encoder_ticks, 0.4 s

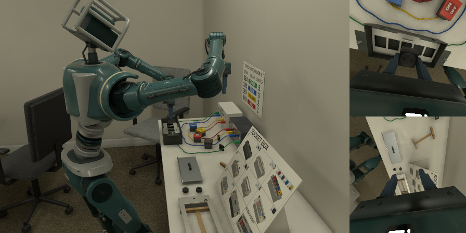R joints 113 58 -88 100 -73 108 -17, 431 -292 395, 0 0 -100, 89 -47 0, 58. L joints 102 30 -126 81 -72 63 13, 528 194 133, -1 -1 -100, -51 -86 1, 44. Torso joints 433. Base. Camera -408 -1197 728, 54 77 -34, 82 -58 -3
3338,2702,1044,3184,1214,3282,1855,58,3209,2387,614,2972,1223,2763,2193,44,433,0,0,2048

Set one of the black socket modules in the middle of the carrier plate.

3338,2702,1043,3184,1214,3282,1855,58,3202,2386,610,2971,1215,2753,2196,34,433,0,0,2048
